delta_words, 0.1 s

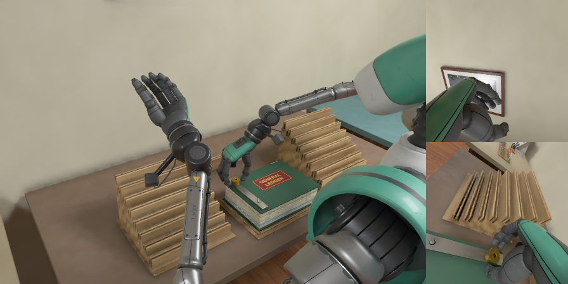R 82 641 933, 1 100 0, -95 1 -32, 35, tips 15 22 125, 24 72 126, 6 72 126, -10 40 66, -21 39 60. L -150 269 738, -63 -73 28, -4 -33 -94, 34, tips 15 -22 125, 21 -71 125, 4 -72 126, -13 -72 121, -28 -74 110. Base. Camera 738, 1 48 88, 100 -2 0

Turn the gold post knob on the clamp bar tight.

R right 1 up 1 ccw 21t500500500m500500500r500500500l499500499 L right 1 near 1 tipaway 0 close 1t500500500i500500500m500499500l500500500 B500500500
